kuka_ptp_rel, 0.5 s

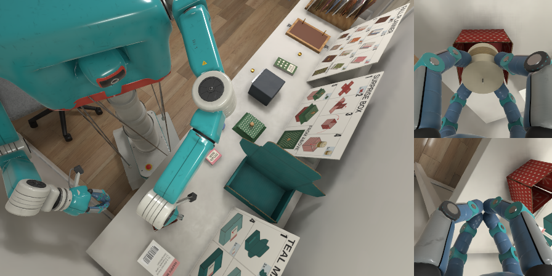R joints 18 20 -14 116 46 -98 16, 419 -158 111, 21 47 -86, 89 27 37, 4, tips 0 -9 123, 9 0 124, 0 9 124, -9 0 124. L joints 90 14 -93 56 -80 73 101, 527 18 128, 0 1 -100, 72 69 0, 37, tips 0 25 122, 26 0 122, 0 -25 122, -25 0 122. Torso joints 505. Base. Camera 575 76 856, -29 21 -93, 41 91 8

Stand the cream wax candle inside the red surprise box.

R: PTP_REL {A1 0.05, A2 -0.05, A3 -0.08, A4 0.03, A5 -0.08, A6 -0.04, A7 0.09}
R: GRIP(2.9)
L: PTP_REL {A1 -2.75, A2 -8.73, A3 -0.14, A4 -13.20, A5 0.51, A6 0.30, A7 -4.49}
L: GRIP(22.7)
